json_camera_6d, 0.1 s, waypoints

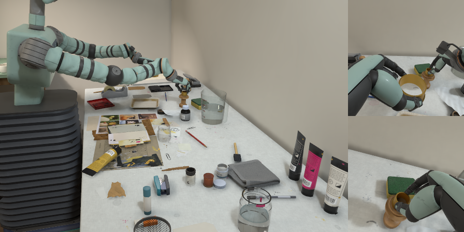R 48 -130 1624, 5 68 73, 99 6 -13, 8, tips 15 30 102, 12 64 104, 5 37 55. L -113 -238 1660, 37 85 -38, -87 18 -45, 28, tips 12 -11 104, 12 -66 105, 5 -37 53. Base. Camera 575, 0 -93 -37
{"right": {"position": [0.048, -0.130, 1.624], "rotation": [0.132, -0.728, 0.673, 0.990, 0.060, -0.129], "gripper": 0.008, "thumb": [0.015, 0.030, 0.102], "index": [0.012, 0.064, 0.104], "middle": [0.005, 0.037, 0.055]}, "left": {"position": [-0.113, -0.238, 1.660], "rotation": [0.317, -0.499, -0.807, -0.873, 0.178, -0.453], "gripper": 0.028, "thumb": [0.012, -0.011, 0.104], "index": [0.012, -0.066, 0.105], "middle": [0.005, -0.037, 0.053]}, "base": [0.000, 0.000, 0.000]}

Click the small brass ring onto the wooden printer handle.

{"right": {"position": [0.046, -0.129, 1.623], "rotation": [0.127, -0.728, 0.674, 0.990, 0.048, -0.135], "gripper": 0.000, "thumb": [0.019, 0.067, 0.076], "index": [0.025, 0.010, 0.065], "middle": [0.005, 0.038, 0.053]}, "left": {"position": [-0.112, -0.238, 1.659], "rotation": [0.316, -0.501, -0.806, -0.872, 0.180, -0.455], "gripper": 0.013, "thumb": [0.014, -0.033, 0.100], "index": [0.015, -0.046, 0.101], "middle": [0.005, -0.037, 0.053]}, "base": [0.000, 0.001, 0.000]}
